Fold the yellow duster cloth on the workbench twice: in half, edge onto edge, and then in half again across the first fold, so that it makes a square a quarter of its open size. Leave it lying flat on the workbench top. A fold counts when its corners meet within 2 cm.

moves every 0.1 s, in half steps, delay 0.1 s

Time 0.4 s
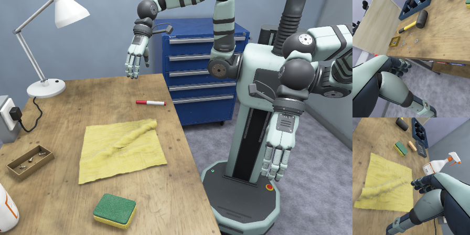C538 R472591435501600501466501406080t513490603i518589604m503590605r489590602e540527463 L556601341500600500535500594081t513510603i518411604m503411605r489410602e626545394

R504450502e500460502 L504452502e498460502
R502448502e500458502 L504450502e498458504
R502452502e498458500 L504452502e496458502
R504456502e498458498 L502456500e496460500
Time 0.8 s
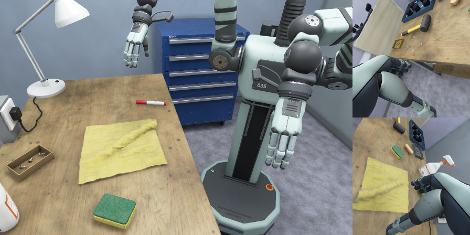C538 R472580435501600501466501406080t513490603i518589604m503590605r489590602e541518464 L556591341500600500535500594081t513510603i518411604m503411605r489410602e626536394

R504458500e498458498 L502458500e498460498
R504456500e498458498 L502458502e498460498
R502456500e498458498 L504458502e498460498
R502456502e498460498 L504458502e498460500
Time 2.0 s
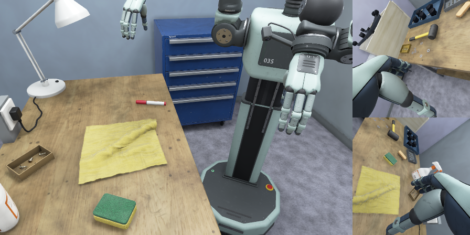C538 R472558435501600500465501406080t513490603i518589604m503590605r489590602e540493463 L556569341500600500535500594081t513510603i518411604m503411605r489410602e626511393

hold
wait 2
Lr500501500
Li501500500r500515501
Li502500500m501500500r500540492
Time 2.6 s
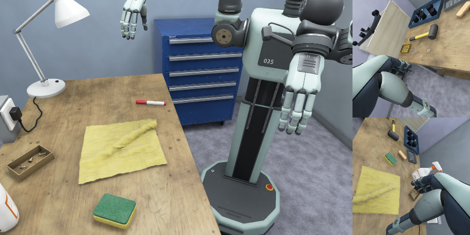C538 R472558435501600501466501406080t513490603i518589604m503590605r489590602e540493463 L556568341500600500535500594081t513510603i518411604m503411605r489410602e626511394

Lm502500500r502552468
Lr502538454
Lr502515464
hold
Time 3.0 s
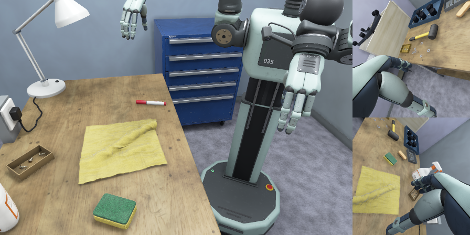C538 R472558435501600501466501406080t513490603i518589604m503590605r489590602e540493463 L556568341500600500535500594081t513510603i520411604m505411605r491465573e626511394

Lr500500495
hold
Rr500499500
Ri501500500m501500500r500485501
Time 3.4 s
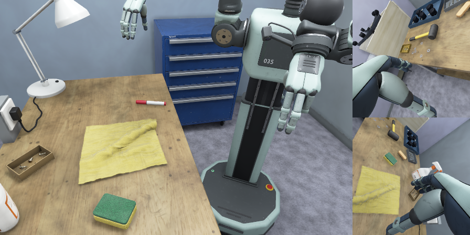C538 R472558435501600501466501406080t513490603i518589604m503590605r489590602e540493463 L556568341500600500535500594081t513511603i520411604m505411605r491467556e626511394

Ri502500500r501459492
Rm502500500r502448467
Rr502463457
Rr502485467
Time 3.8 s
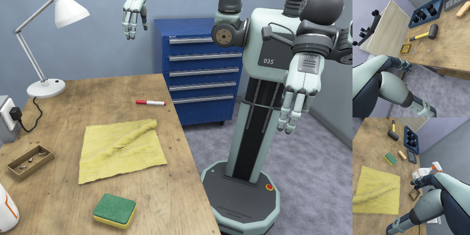C538 R472558435501600501466501406080t513490603i520589604m505590605r491539582e540493463 L556568341500600500535500594081t513511603i520411604m505411605r491467555e626511394

hold
Rr500499494
R504500502t500501500i500496501m500499500r500501495 L500502502t500499500i500504501m500501500
R506516502500506502500t500504501i500493501m500495500e500504474 L485516511496506502500t500495501i500508501m500505500
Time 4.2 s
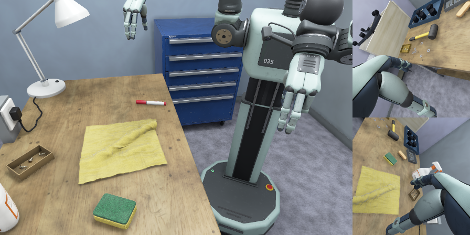C538 R472558435501600501466501406080t513489603i520589604m505590605r492533558e540493463 L556568341500600500535500594081t513511603i520411604m505411605r491467555e626511394

R508538500500512502500t500508501i500490501m500492500e501510448 L467534520492514504500t500492501i500510501m500508500
R510558497500520502500t500510501i500490500m500490500e498518428 L448550529490522505500t500490501i500510500m500510500
R510570497500524500500t500511500i500490500m500489500e496522428 L436562534490528505500t500490500i500510500m500511500
R510576497500524500500t500511500i500489500m500489500e494522440 L430566538488530507500t500490500i500510500m500511500
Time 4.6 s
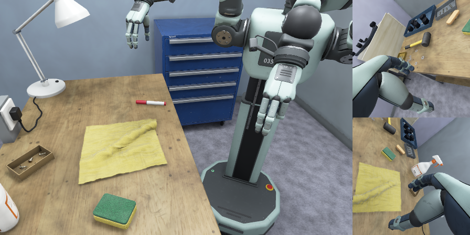C538 R473568435500600500455500411067t513499605i520576605m505580605r492534555e541495454 L547577346497600494546506588066t513501605i520424605m505420605r491467555e624513392

R510576499500524500500t500511500i500489500m500489500 L430566540487530509500t500489500i500511500m500511500
R512576501500526502500t500511500i500489500m500489500 L432566540487528509500t500489500i500511500m500511500
R512576501498526502500t500511500i500495500m500489500 L434566538489528509500t500488500i500505500m500511500
R512576499498524500500t500509500i500495500m500495500 L432568538489530511500t500491500i500505500m500505500
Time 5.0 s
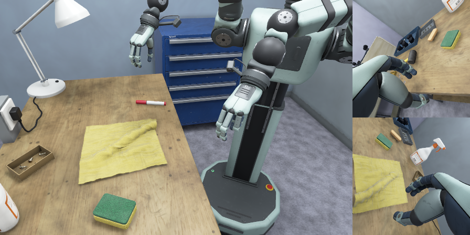C538 R475585434500600500439500421040t513512605i520563606m505566605r492534555e539500443 L531592354489599487564517575040t513488605i520437606m505434605r491467555e617520390

R510576497500524500500t500503500m500495500 L432568536489530511500t500497500m500505500
R510576497500524500500t500503500i500497500 L432566536491528512500t500497500i500503500
R512578499500526500500t500503499i500498499m500497499 L432566536491528512500t500497499i500502499
R512576499500526502500t500501500i500499500m500499500 L432566538491530514500t499500500i500501500e465582482
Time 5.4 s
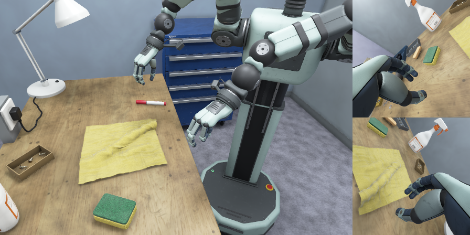C538 R476602434500600500426500433028t513518605i520559606m505560605r492534555e534506434 L515607362478596483576527558029t513482605i520441606m505440605r491467555e608531389

R510574497500524502500t500501500i500499500m500499500 L432566538491530514500t500499500i500501500m500501500e476602473
R512576497498524502500t500504500i500497500m500498500 L432568534493528514500t500496499i500503500m500503499r500500499e475612481
R512576497498524500500t500501500i501500500m500499500 L432568534493528514500t500499500i501500500m500501500r500499500e474616494
R510564499500522500500t500499500i500501500m500501500 L442556533495526514500i500499500m500499500e478604503
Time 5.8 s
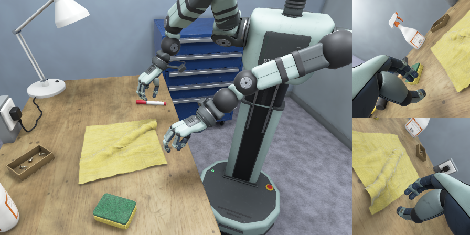C538 R478619433499600499414499449023t513521604i520557605m505558605r492534555e529518422 L499621369466593484584538539024t513479604i520443605m505442605r491467555e601550385

R508552500500518502500i500502500m500501500e512544465 L456544527495522510500i500498500r500500501e483588511
R508528500e508538472 L477524515498512506500m500499500
R504506502498502500500
R502498502
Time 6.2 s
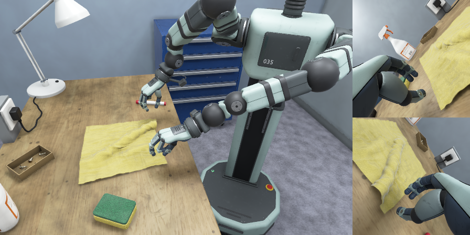C538 R479629433499600500409499458026t513520604i520559605m505559605r492534555e530529414 L490630374459590487586543528026t512480604i520441605m505441605r491466556e597568387

L504498502
hold
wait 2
R504496504 L506496502
hold
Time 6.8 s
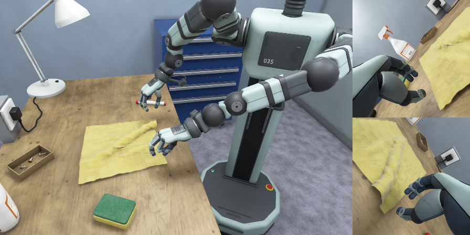C538 R479629433499600499409499458027t513520604i520559605m505559605r492534555e530530413 L490630374458590487586544528026t512480604i520441605m505441605r491466556e597568387

R502496502
hold
hold
R510512497500510500500 L498510508
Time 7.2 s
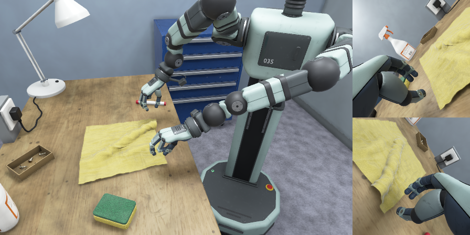C538 R479628433499600499409499458027t513520604i520559605m505559605r492534555e530530413 L490629374458590487586544528026t512480604i520441605m505441605r491466556e597567386

R517528491500520500500e563552458 L493520514e491532514
R519536489500520500500e558550463 L495528512e493542512
R515536491500514502500e535538478 L498532506e495542512
R508532496500508502500e511526489 L498530506e495538514
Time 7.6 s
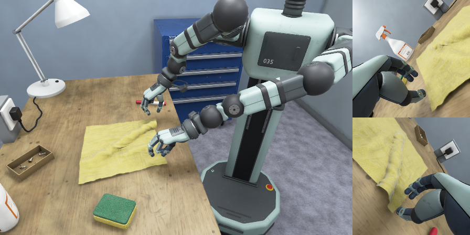C538 R482634431500600500405499468027t513520604i520559605m505559605r492534555e539537407 L489634376459590487586543528026t512480604i520441605m505441605r491466556e596573388

R502530502e492518494 L500526506e499536510
R502524504e486514497 L502522504e502532508
R504518502e490510497 L504518500e502528506
R504508500500500500500 L504508500
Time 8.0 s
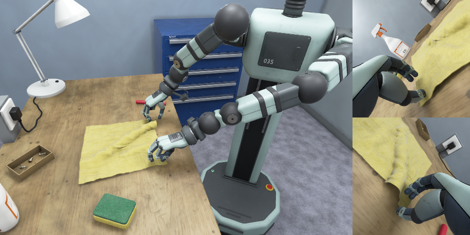C538 R482641431499600500404499471027t513520604i520559605m505559605r492534555e538541406 L488640376459590487586543528026t512480604i520441605m505441605r491466556e596580390

hold
Lt500503501
Lt500504501
R500500500
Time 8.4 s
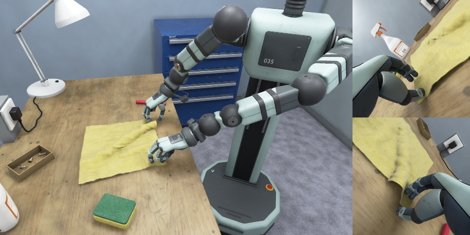C538 R483642431499600500404499471027t513520604i520559605m505559605r492534555e537542406 L488641376458590487586544528024t513477604i520441605m505441605r491466556e596581390

R500502500 L504504500t500505501
R502504500e494500502
R502504502e494496502 Lt500506501
hold
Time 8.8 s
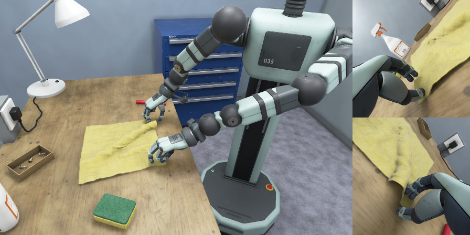C538 R483643431499600500404499471027t513520604i520559605m505559605r492534555e537542406 L488641376458590487586544528024t513478604i520441605m505441605r491466556e596581390

Lt500507501
R502498500
Lt500508501
hold
Lt499509501
hold
Lt499509501
Lt499510501
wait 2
R502504500e496502500 Lt499510501
R502506500e492502502
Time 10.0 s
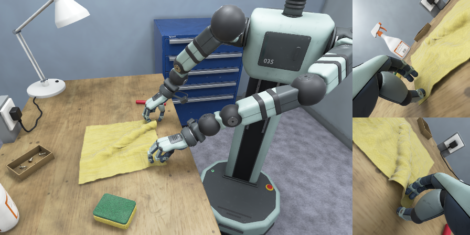C538 R483643431499600500404499471027t513520604i520559605m505559605r492534555e536542406 L488641376458590487585544528025t513479604i520441605m505441605r491466556e596581390

R502504500e494500502 Lt499511501
hold
hold
L516506501502500492500
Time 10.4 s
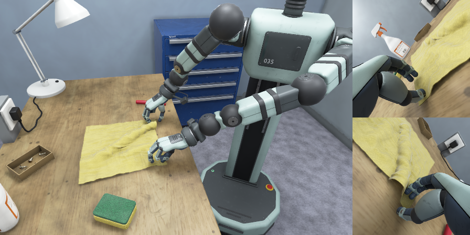C538 R483643431499600500404499471027t513520604i520559605m505559605r492534555e535541406 L488640376458590487585544528026t513479604i520441605m505441605r491466556e596582390

L528506500505498486500
L538508498505496480500
L542508498505494478500t499511501
L544508499507494476500
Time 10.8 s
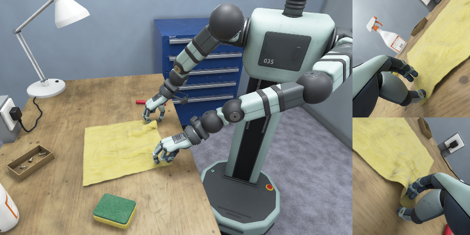C538 R483643430499600500404499471027t512520604i520559605m505559605r492534555e535541406 L494641376468594489589534531027t513480604i520441605m505441605r491466556e598578388

L544508499507494478500
Rt500501501 L540510500507496480500t499509501
R502502502 L534508500507496482500
R502492502 L522496499
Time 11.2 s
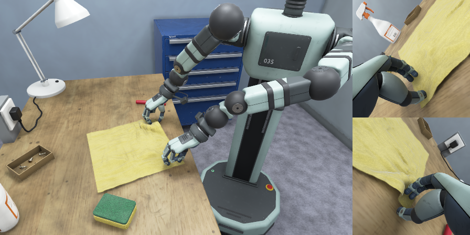C538 R483643430499600500404499471026t512520605i520559605m505559605r492534555e535541406 L502641376482598493591519536029t512482605i520441605m505441605r491466556e599574385

R502480502 L512484501t499507501
R500472504 L512472501502500494500t500503501
R498472506500498500500t500499499 L518464501503502490500t501494500
R494480508500496500500 L526470502505502486500t501492499
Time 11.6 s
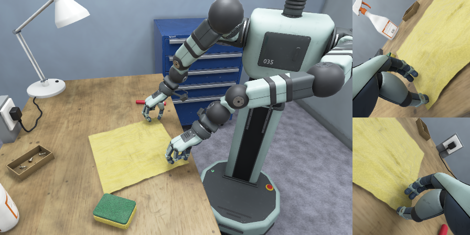C538 R482639431499600500404499471026t512520605i520559605m505559605r492534555e535537408 L505638376488599495592513536035t512489606i520441605m505441605r491466556e600570384

R492490508500494500500 L528482502507502484500t501493499
R494496506 L520494501505502488500t500496499
hold
L504498500
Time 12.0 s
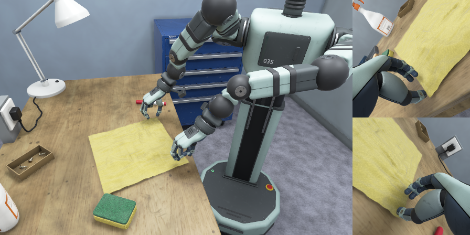C538 R480638432499600500405499468027t512520604i520559605m505559605r492534555e530533411 L509635376497600499594503535027t513481605i520441605m505441605r491466556e600565384

hold
hold
R502498502
R502500504500492500500 L502500504
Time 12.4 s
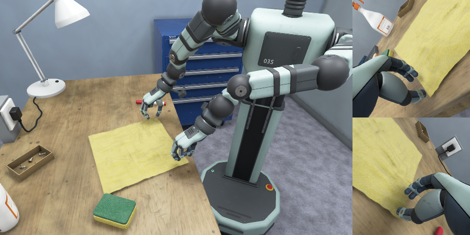C538 R481638432499600500405499468027t512519604i520559605m505559605r492534555e530533411 L509635376497600499594503535027t513480605i520441605m505441605r491466556e600565384

R506500506500480500500 L504504508500500496500
R509504511500474500500 L503510510502500494500
R509512513500474500500 L503518512502500496500
R508518508500480500500 L504526508502500496500
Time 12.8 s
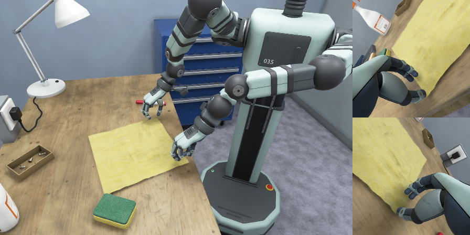C538 R481638433499600500411499455027t512519604i520559605m505559605r492534555e521530417 L509637377500600500594500535027t513480605i520441605m505441605r491466556e599565385

R506520502 L504528502500500498500
R504520500 L504526500e496526506
R504518500 L506520498
R504514502 L506512500
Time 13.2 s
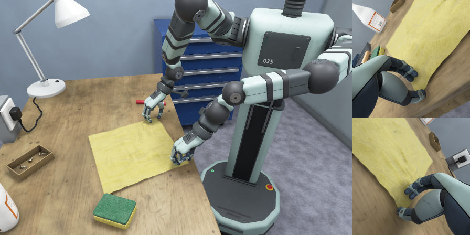C538 R482643433499600500414499449027t512519604i520559605m505559605r492534555e513533420 L509643378501600500594499535027t513480605i520441605m505441605r491466556e598569386

hold
R502508502500500498500 L504508502
Rt501502500i500499500m500499500
Rt501506499i500497499m500497499r500500499 Lm500500501
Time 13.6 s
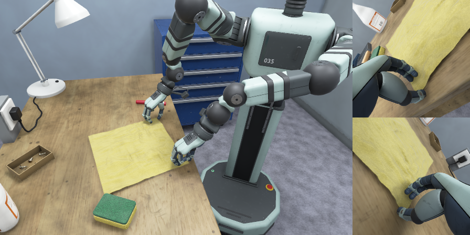C538 R482643433499600499414499449026t512520604i520559605m505559605r492534555e512534420 L509643378500600500594500535027t512481605i520441605m505441605r491466556e598570386

Rt501511498i500495499m500495499r500500497 Lt500496500i500503501m500503501
Lt500495500i500504500m500504500
R498506502i500496500 Lt500495500i500505500m500505500
Rt501506499i500497500m500498500r500500498 L504510502t500495500i500506500m500505500
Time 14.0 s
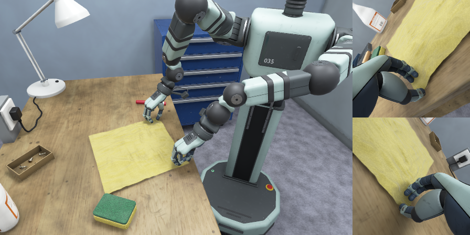C538 R482644433500600499414499449014t513528603i520555604m505554604r492534552e512535420 L509643378500600500594501535021t513477605i520443605m505444605r491466556e598570386

Rm500498500r500500498 Lt500495500i500505500m500505500
Rt500503500i499498500m500498500r500500498 Lt500495500i500505500m500505500
Ri499497500m500498500r500500498 Lt500495500i500506500m500505500
Rt500502500m500498500r500500498 Lt500495500i500505500m500505500
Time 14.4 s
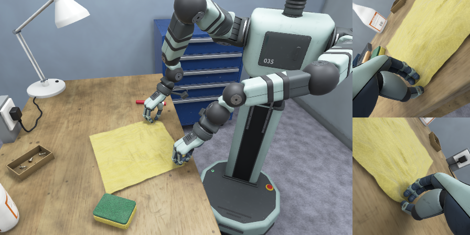C538 R482644433499600499414499449007t514532602i519552604m505551603r492534550e511535420 L509643378500600500594500535011t513472605i520448605m505450605r491466556e598570386

R504504504t500503499i500497500m500498500r500500498 Lt500494500i500505500m500505500
Ri500497500m500498500r500501498 Lt500493499i500505500m500505500
Rm500498500 L504510500t500492499i500505500m500505500
Rt500502500i500498500m500498500 Lt500492499i500506499m500505500
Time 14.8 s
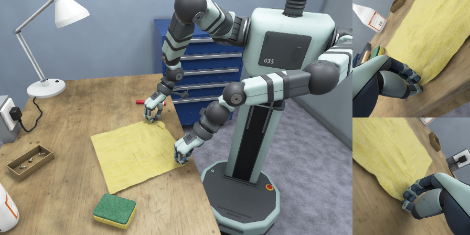C538 R482644433499600499414499449002t514535601i519549604m505549603r492535548e511535420 L509643378500600500594500535002t512469605i520455606m505455605r491466556e598570386

Rr499501499 Lt500492499i500506499m500505500
Rt500502500i500498500m500498500 Lt500494498i500503499m500502499
Lt501488497i499504499m499504498r500500499
Rt500503499i500498500m500498500 Lt501484495i498506498m499506497r500500497
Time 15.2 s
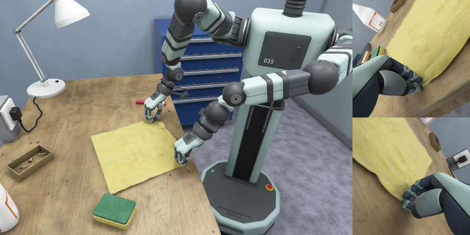C538 R482644433499600499414499449000t514535602i519548604m505548604r491536547e512535420 L509642378500600500594500535000t512469606i521458606m506457606r491466556e598570386

Ri500498500 Lt502482494i497507497m499507496
Rt500503499m500498499 Lr500500497
Rt500503499 Lr500500498
Ri500498499 Lr500500498
